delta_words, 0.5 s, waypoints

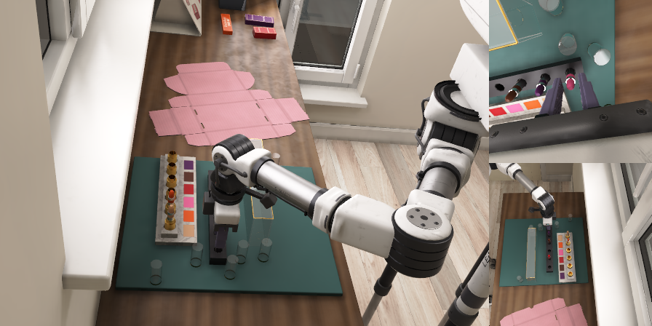R 62 846 781, -1 100 -1, 7 -1 -100, 26. Base. Camera 1723, 8 63 77, 99 -13 0

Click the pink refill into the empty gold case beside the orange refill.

R down 12 tipaway 0 B500500500
